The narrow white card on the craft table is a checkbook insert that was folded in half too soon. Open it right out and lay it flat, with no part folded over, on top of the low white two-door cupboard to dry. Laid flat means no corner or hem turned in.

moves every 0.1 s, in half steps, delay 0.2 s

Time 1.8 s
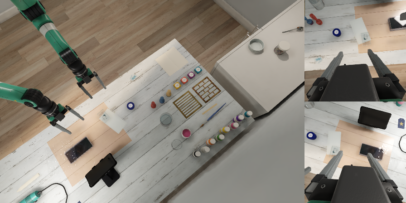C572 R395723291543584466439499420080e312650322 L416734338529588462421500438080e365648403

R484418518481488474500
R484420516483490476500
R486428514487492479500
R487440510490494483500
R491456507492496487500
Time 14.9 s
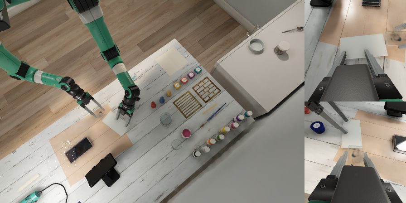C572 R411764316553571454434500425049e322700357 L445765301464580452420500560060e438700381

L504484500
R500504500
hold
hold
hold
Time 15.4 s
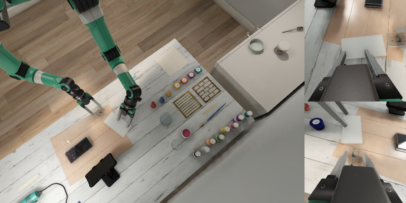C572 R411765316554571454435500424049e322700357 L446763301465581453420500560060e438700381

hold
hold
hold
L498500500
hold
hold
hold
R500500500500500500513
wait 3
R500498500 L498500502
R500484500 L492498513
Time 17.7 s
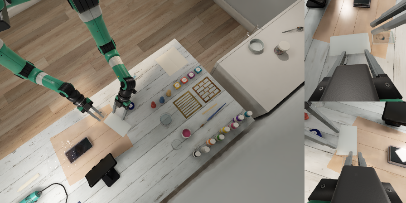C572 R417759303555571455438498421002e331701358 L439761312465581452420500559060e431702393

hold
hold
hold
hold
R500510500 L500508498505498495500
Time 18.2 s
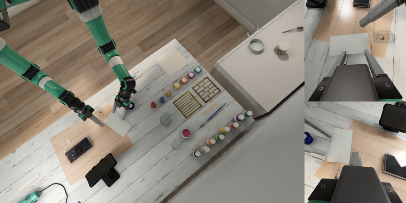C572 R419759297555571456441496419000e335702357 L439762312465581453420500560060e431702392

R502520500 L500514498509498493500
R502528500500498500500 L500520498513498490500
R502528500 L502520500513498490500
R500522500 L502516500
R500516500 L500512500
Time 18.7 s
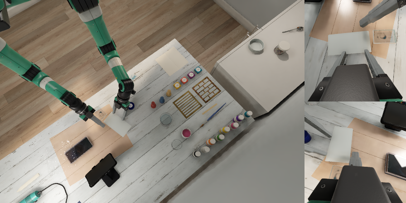C572 R419763296556571456442496419000e336702356 L439765311469585458419500559060e432702391

R500510500
R500508500 L498504500
R500506500 L500502500
hold
hold
hold
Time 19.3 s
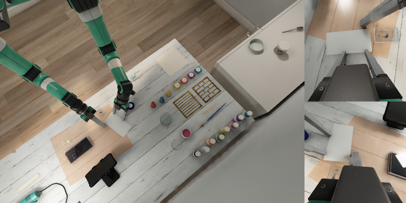C572 R419765296556570456442496419000e337702355 L439766311471586459419500558060e432702390

R498502500
R498500502
R500500504
R505500507
R507500509
R507500509
R507500509
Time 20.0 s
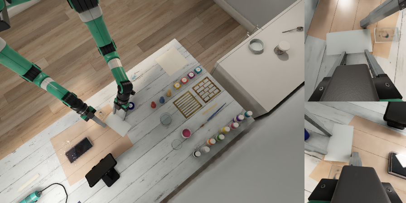C572 R420765297556571457442496419000e337702355 L439766311471586459419500558060e432702390

R507498509
R507490507503500496500
R505480507505500491500
R505474505503500492500
R503474508499500494500
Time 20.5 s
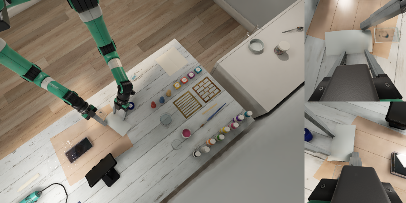C572 R421764299557570457441499419000e336702356 L439766311471586459419500558060e432702390

R505474507
R507474509500500496500
R509476509503500492500
R507478511507498489500
R507480511516500482500
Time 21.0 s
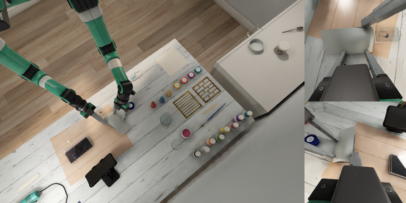C572 R422758301560568457441501419000e334702357 L439766311471586459419500558060e432702390

R508484513527500477500
R507490511533500472500
R507494509535500472500
R507498507533500474500
R507500507531500476500
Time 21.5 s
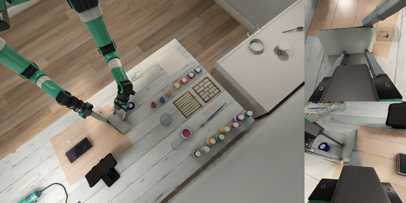C572 R423755303571564470444527422000e333701359 L439766311471586459419500558060e432702390

R504500503520500483500
hold
hold
hold
R502498504502500500500
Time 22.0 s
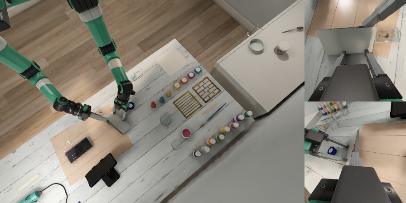C572 R424755304578559479448544427000e335702358 L439766311471586459419500558060e432702390

R505496507504500498500
R507498509
R505502509504500498500
R503504506
hold
hold
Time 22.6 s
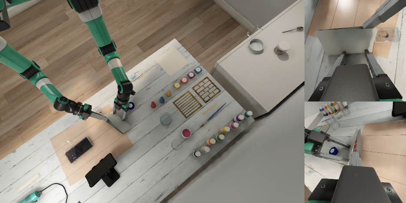C572 R425754305579558480448546428000e334702358 L439766311471586459419500558060e432702390

hold
R510508503504500498500
R521516504507500495500
R530516496509500493500
R537512488509500493500
R540508479509500493500
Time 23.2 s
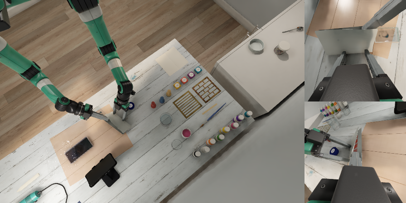C572 R428756306580557482449549430000e337702356 L439766311471586459419500558060e432702390

R542508477509500493500
R540508477509500495500
R538508479509498495500
R526512485511498495500
R515516492513496494500
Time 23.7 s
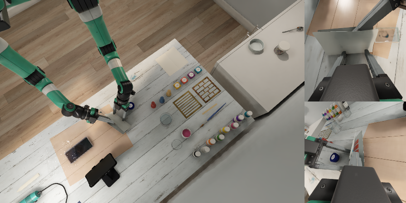C572 R437758302583554486452557434000e345701348 L439766311471586459419500558060e432702390

R506520497514496496500
R504520500514496496500
R502522500516496496500
R502520500516496496500
hold
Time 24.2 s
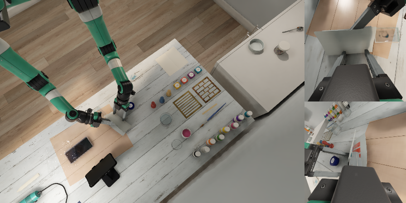C572 R440762300585552494456566439000e351700341 L439766311471586459419500558060e432702390

R500506500504498500500
hold
hold
hold
L508482513
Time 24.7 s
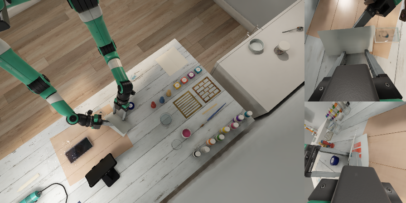C572 R440764300586550499458570441000e353699338 L439766311471586459419500558060e432702390

L515462522500502500515
L519458520494514499500
R500502500 L517470506487528495500
L514482496483536494500
L513484494483538494500
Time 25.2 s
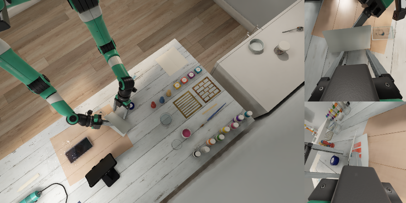C572 R440764300586550499458570442000e353699338 L442760314469585458423503564075e432702392

L513484494483538494500
R500502502498500502512 L513484494483540496500
R503500506491500509500 L515484494481540496500
R507498509482500514518 L516486496481538496500
R506504515474500521500 L514486496481538494500
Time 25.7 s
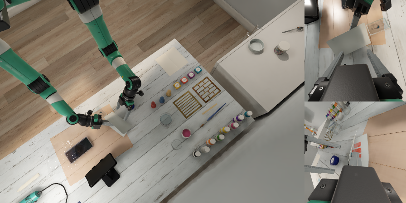C572 R441763300586551498458568440009e352699339 L445756313459581458447516583075e435701387

R504508516471500524509 L512484499483538494500
R506506515469500524500 L514484496483540494500
R504508516469500524511 L514484496481540494500
R506508515469500524500 L514486498481538494500
R506510515471500524511 L514484498481538496500
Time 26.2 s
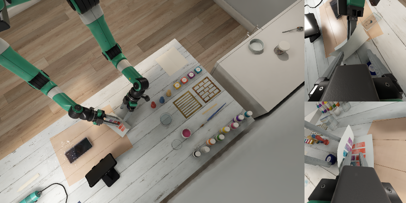C572 R442763302576563485448545427031e350701346 L448753312450577461475531592075e441700382

R508508517471500524500 L514484498483538496500
R508510515474500521500 L514484496483538494500
R505506511484500514500 L514486498483538494500
R501504506495500505490 L514486498481540494500
R496502497507500495500 L514486498481540496500
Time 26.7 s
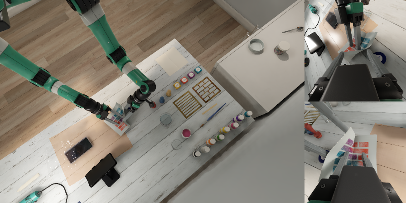C572 R444764305566569471443521420042e351701348 L451749312442574466505544590075e447698376

R493500493519500488500 L514484498483540496500
R493500491517500488500 L514484498483538494500
L516486496481538494500
L516486498481538494500
L516486498483536496500
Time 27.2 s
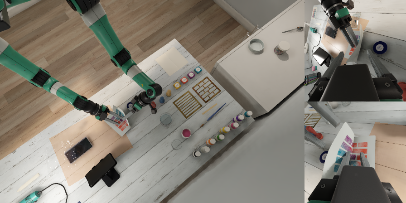C572 R443764304570567476445530422031e350701347 L455746311436573475533556576075e454694369

L510490499490526497500
hold
hold
hold
hold
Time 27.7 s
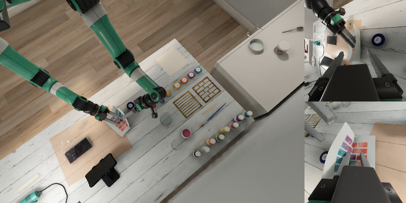C572 R443764304570567476445530422031e350701347 L457744311433572481546560565075e458691365

hold
L500502502
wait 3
L488514497500502498485
L475528493500506498500
L467538490500508500500
L469542492500508500500
L483548506500504500478
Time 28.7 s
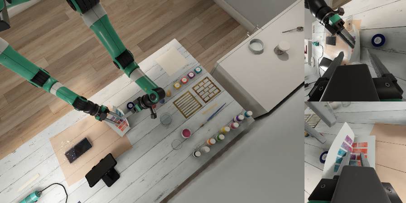C572 R443764304570567476445530423031e350701347 L454748310433573482548560564068e457691364

L496554521
L505540522
hold
hold
L500500500500500500461
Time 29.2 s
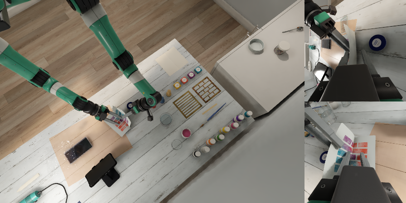C572 R443764304570567476445530422031e350701347 L452757312433572484549560563039e457690364

L500500500
hold
hold
hold
hold
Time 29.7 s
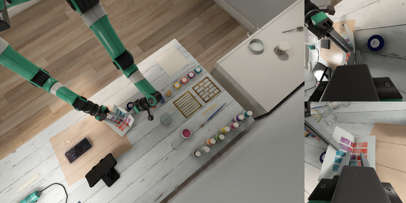C572 R443764304570567476445530422031e350701347 L452757312433572484550560563002e457690364

R491484493
R481464480502500500469 L500496500
R464444456 L500490500
R446436436500502500500 L500480500
R423444429492508501500 L498468498
R405458433484514502500 L491456493500500500500
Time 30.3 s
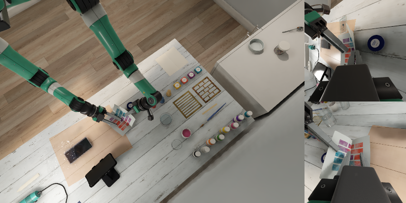C572 R439757299570567477445531423015e347701348 L452756312433572484549560563002e457691364

R396468438480518504500 L475458477500494500500
R392470439480520504500 L459464459500486500500
R392470439478520505500 L447470446500480500500
R392470439478520503500 L445472444500478502500
R392470440478520503500 L445472444498476502500
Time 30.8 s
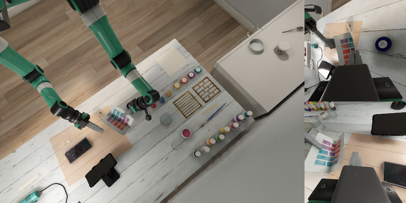C572 R417747284566565462436521426000e338702355 L447748307434573480547560565002e452693366

R390470439478520505500 L447472444498476502500
R390470439478522505500 L447472444498476500500
R390470439478522505500 L447472442500478500500
R390470439478522505500 L445472444500478500500
R394470442480520504500 L445472442498478502500
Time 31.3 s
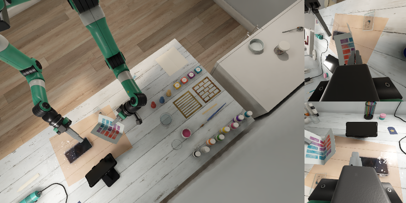C572 R393740270557559443425508434000e336701363 L435742294439573469534560573002e445695366

R427480459486514504500 L445472444498478502500
R463490480 L447472444498478502500
L449470444500478500500
L447472444500478500500
L447472444500478500500
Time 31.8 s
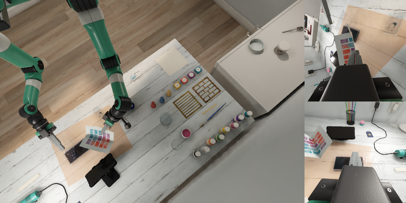C572 R377736261550553431419500441000e338701364 L422735281445572459521560577002e439695363

L449474448498478500500
L467480464498484500500
L484490484
hold
L500500500
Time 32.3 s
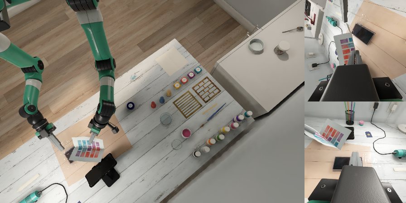C572 R376736261549553431419500442000e338701364 L412730270452572451509560579002e435694360

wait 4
L502500500
hold
hold
hold
B500500501
B500502506
B500507516
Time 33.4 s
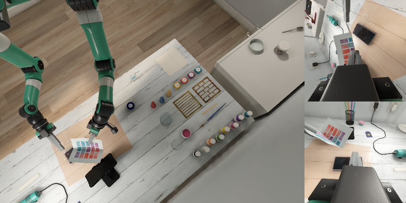C572 R377736261549553431419500442000e338701364 L412730270452572450509560579002e435694360

B499514528
B498520540
B497524550
B497528559
B497532566
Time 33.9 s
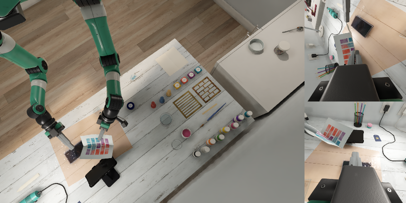C572 R393736264555553436425500434000e343701363 L428730276457572446501560580002e441694366

B496535572
B496537577
B495538580
R500500500 B495538580
B495537578
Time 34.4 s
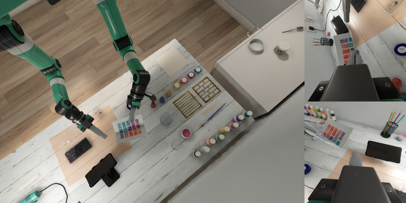C572 R441736282571553455447500416000e366701363 L471730304474572436478560577002e458694396

B496536575
B496534570
B497530564
B497526556
B498522546
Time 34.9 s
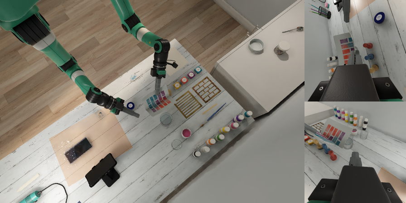C572 R479736311581553475471500404000e385701369 L502730341492572431459560568002e465694425

B499517536
B499512525
B500506513
B501504503
B505507499
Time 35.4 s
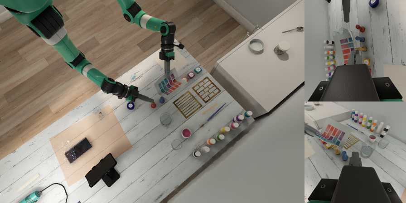C572 R493736327583553485483500401000e393701373 L512730359501572431451560563002e465694438

B510514499
B516522500
B521529501
B525535501
B529541500
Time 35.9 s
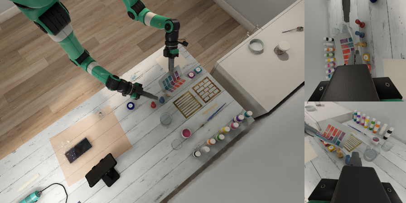C572 R501736332583553485483500401000e402701379 L520730364501572431451560563002e474694444

B533546500
B536550500
L502500500 B538553500
B539556500
B541558500
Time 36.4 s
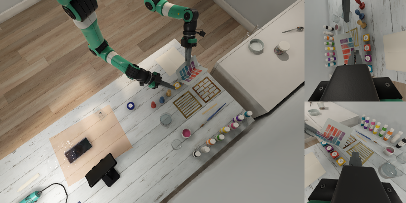C572 R524736347583553485483500401000e422701391 L543730379501572431451560563002e494694457

B542558500
B541558500
B540557501
B539555501
B537551500
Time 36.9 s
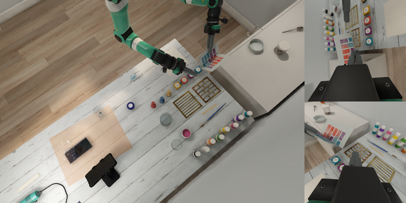C572 R556736367583553485483500401000e453701411 L575730399501572431451560563002e525694477

B534547500
B531543500
B527538500
B523532500
B518525500
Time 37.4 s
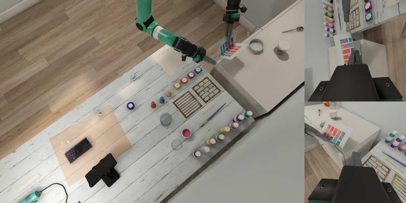C572 R585736386583553486483500401000e485701432 L604730418501572431451560563002e557694497

B513519500
B508511500
hold
hold
hold
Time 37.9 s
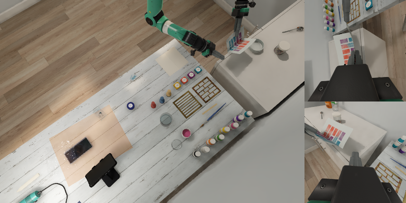C572 R594736392583553485483500401000e494701437 L613730424501572431451560563002e566694503

hold
hold
hold
R507498511500498502500 L492526497503502496500
R517498524500494504500 L483554494505506491500
R543504543501492506500 L477574493509508489500
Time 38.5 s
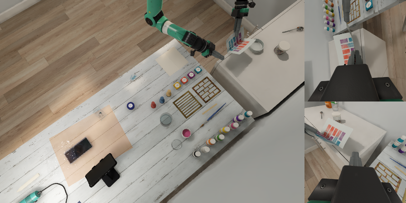C572 R594736391583553486483500401000e494701437 L613730423501572431451560563002e566694503

R565514555501490508500 L479572494509508491500
R582528561501486512500 L487554495
R579540557502486514500 L494534497502502496500
R568552546503490510500 L498522498
R554560532503494506500 L500518500
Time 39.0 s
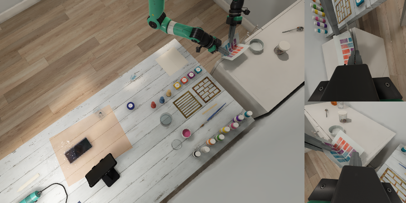C572 R606739402581559492490499400000e502702431 L609744422502576435458560568002e563695502

R540560511
R528554495 L500506500
R515540490
R505528491
R502520496
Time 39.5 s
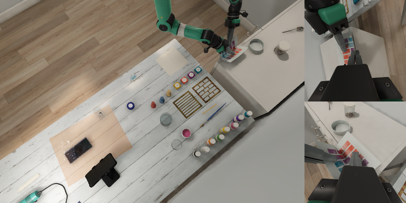C572 R616751406579562496494500400000e511701428 L609747422503576435458560568002e563695503

R500518496
hold
hold
hold
R500502500
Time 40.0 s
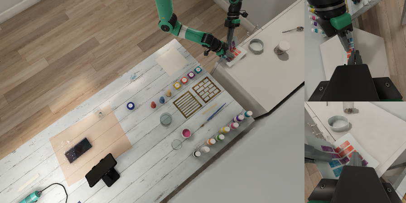C572 R617755406579562496494500400000e513701427 L609747421503576435458560568002e563695502

hold
hold
L498498500
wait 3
L500500502500500502540
L500500502500500502540
L500498502500500500540
hold
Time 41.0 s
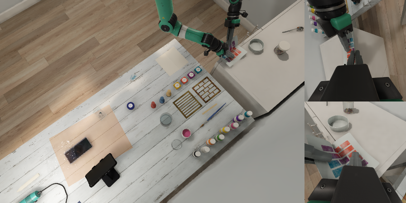C572 R617755406579562496494500400000e513701427 L608747422503576435458560568018e563695502

hold
hold
L498504504498500502500
L491520525493494509500
L482540549490488515500
